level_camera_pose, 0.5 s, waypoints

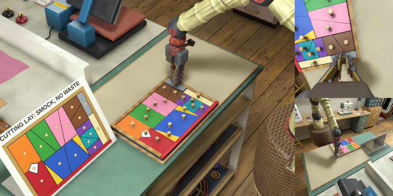R 116 1292 1454, 1 100 0, -66 0 76, 12. Base. Camera 1354, 0 69 72, 100 1 0
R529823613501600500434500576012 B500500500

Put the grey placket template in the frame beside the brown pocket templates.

R529824613501600500435501576000 B501500500
